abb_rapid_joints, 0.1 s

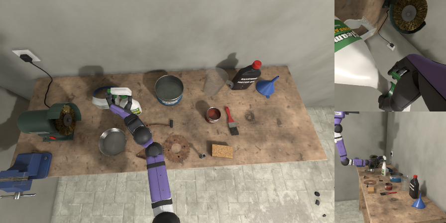R joints -8 6 87 -27 -3 -89, 596 196 212, 100 -4 1, 4 100 -1, 51, tips 15 15 122, 21 82 123, 4 81 123, -12 80 120, -28 100 99. Torso joints 451. Camera 256 -3 829, 36 -2 -93, -6 -100 0
MoveAbsJ [-8.0,5.9,87.0,-26.8,-2.6,-89.2], vmax, fine, tool0;
g_MoveTo 51.4;
Set_thumb [15.5,15.0,121.9];
Set_index [21.1,82.0,122.9];
Set_middle [3.7,80.8,122.6];
Set_ring [-12.3,79.8,119.8];
Set_little [-28.3,99.8,99.4];
Set_torso [451.4];

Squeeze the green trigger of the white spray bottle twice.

MoveAbsJ [-8.0,5.9,89.8,-26.9,-4.9,-87.9], vmax, fine, tool0;
g_MoveTo 35.9;
Set_thumb [15.5,20.0,120.9];
Set_index [21.0,79.3,122.9];
Set_middle [3.8,75.3,121.8];
Set_ring [-12.2,78.0,119.7];
Set_little [-28.3,100.0,99.9];
